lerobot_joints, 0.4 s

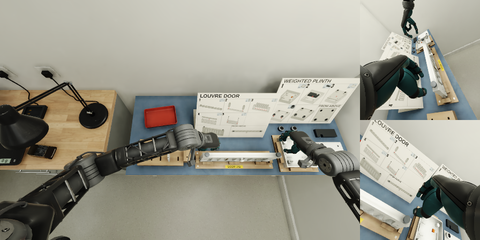R joints 9 67 -30 101 57 -38 9, 510 -394 1037, 2 0 -100, 96 28 1, 33, tips 15 23 124, 24 71 125, 6 71 125, -10 40 66. L joints 22 20 -56 107 31 -65 -2, 401 -59 1033, 0 0 -100, -48 88 1, 32, tips 15 -23 124, 24 -70 126, 7 -70 125, -10 -40 66. Torso joints 593. Base. Head 16 67. Camera 216 16 1732, 38 10 -92, 27 -96 0
{"right_j1.pos": 9.1, "right_j2.pos": 66.8, "right_j3.pos": -30.4, "right_j4.pos": 100.7, "right_j5.pos": 56.6, "right_j6.pos": -38.4, "right_j7.pos": 9.4, "right_grip.pos": 34, "right_thumb_x.pos": 14.9, "right_thumb_y.pos": 22.7, "right_thumb_z.pos": 124.5, "right_index_x.pos": 23.7, "right_index_y.pos": 70.6, "right_index_z.pos": 125.4, "right_middle_x.pos": 6.0, "right_middle_y.pos": 70.5, "right_middle_z.pos": 125.4, "right_ring_x.pos": -9.9, "right_ring_y.pos": 40.3, "right_ring_z.pos": 65.9, "left_j1.pos": 22.4, "left_j2.pos": 19.5, "left_j3.pos": -56.0, "left_j4.pos": 106.6, "left_j5.pos": 31.1, "left_j6.pos": -65.3, "left_j7.pos": -1.9, "left_grip.pos": 33, "left_thumb_x.pos": 14.5, "left_thumb_y.pos": -23.1, "left_thumb_z.pos": 124.3, "left_index_x.pos": 24.0, "left_index_y.pos": -69.8, "left_index_z.pos": 125.8, "left_middle_x.pos": 6.5, "left_middle_y.pos": -70.4, "left_middle_z.pos": 125.1, "left_ring_x.pos": -9.9, "left_ring_y.pos": -40.2, "left_ring_z.pos": 65.8, "t1.pos": 592.5, "forward.pos": 0.0, "left.pos": 0.0, "turn_left.pos": 0.0, "pan.pos": 15.6, "tilt.pos": 67.0}

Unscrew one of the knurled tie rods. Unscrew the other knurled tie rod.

{"right_j1.pos": -0.3, "right_j2.pos": 58.4, "right_j3.pos": -18.1, "right_j4.pos": 104.5, "right_j5.pos": 37.8, "right_j6.pos": -48.3, "right_j7.pos": 28.3, "right_grip.pos": 34, "right_thumb_x.pos": 15.1, "right_thumb_y.pos": 22.8, "right_thumb_z.pos": 124.5, "right_index_x.pos": 23.6, "right_index_y.pos": 70.3, "right_index_z.pos": 125.5, "right_middle_x.pos": 6.0, "right_middle_y.pos": 70.7, "right_middle_z.pos": 125.5, "right_ring_x.pos": -9.9, "right_ring_y.pos": 40.3, "right_ring_z.pos": 65.8, "left_j1.pos": 27.4, "left_j2.pos": 20.7, "left_j3.pos": -58.4, "left_j4.pos": 102.4, "left_j5.pos": 45.2, "left_j6.pos": -63.7, "left_j7.pos": -18.2, "left_grip.pos": 34, "left_thumb_x.pos": 14.6, "left_thumb_y.pos": -22.8, "left_thumb_z.pos": 124.3, "left_index_x.pos": 24.1, "left_index_y.pos": -70.0, "left_index_z.pos": 125.8, "left_middle_x.pos": 6.5, "left_middle_y.pos": -70.5, "left_middle_z.pos": 125.2, "left_ring_x.pos": -9.9, "left_ring_y.pos": -40.2, "left_ring_z.pos": 65.9, "t1.pos": 592.6, "forward.pos": 0.0, "left.pos": 0.2, "turn_left.pos": 0.0, "pan.pos": 15.6, "tilt.pos": 67.0}
